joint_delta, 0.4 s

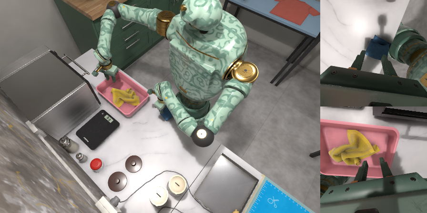R joints 102 71 -106 115 111 -92 48, 433 -354 137, 2 -1 -100, 42 -91 2, 35. L joints 82 15 -96 118 108 -107 55, 315 6 95, -7 0 -100, -99 -12 7, 48. Torso joints 284. Base. Camera 683 367 1026, -33 -36 -87, -74 68 0

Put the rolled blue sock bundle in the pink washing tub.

L500506507485505500469500 B500500500
